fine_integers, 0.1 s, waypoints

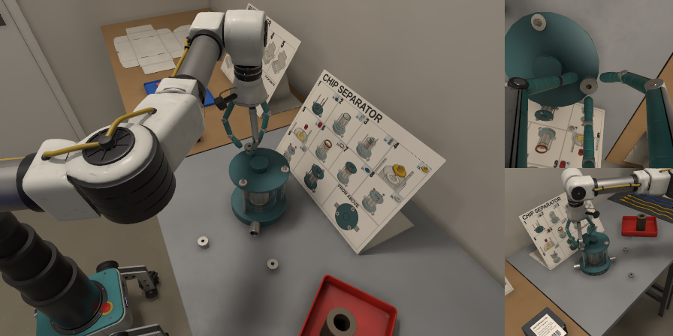R 655 -111 172, 0 0 -100, 17 98 0, 40, tips 0 -26 199, 22 13 199, -23 13 199. Base. Camera 421 -658 705, 28 64 -72, 91 -41 -1
65546,-11078,17211,-2746,-31264,-55,3953,0,-2644,19948,2234,1327,19948,-2283,1261,19906,0,0,0

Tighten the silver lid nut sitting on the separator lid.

65642,-11043,17229,14825,-27656,42,3924,0,-2650,19944,2239,1388,19942,-2356,1273,19901,-6,9,-3
